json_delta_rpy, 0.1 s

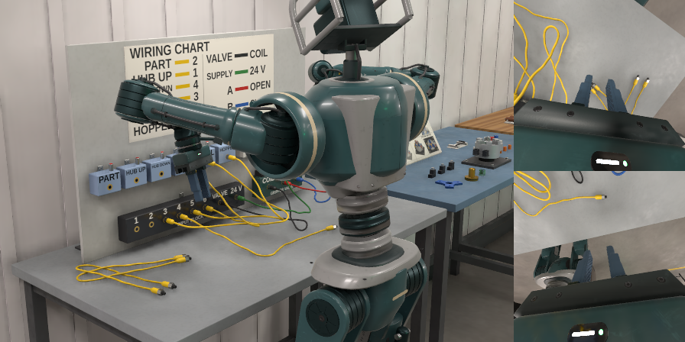R 299 -308 278, -26 0 -97, 1 -100 0, 28. L 410 108 195, -26 -7 -96, -26 97 0, 27. Base. Camera -870 1281 723, 66 -71 -26, -73 -68 -1

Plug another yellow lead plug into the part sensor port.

{"left": {"position": {"x": 14.1, "y": 5.8, "z": -16.2}, "rotation": {"roll": 0.0, "pitch": 0.2, "yaw": 9.9}}}
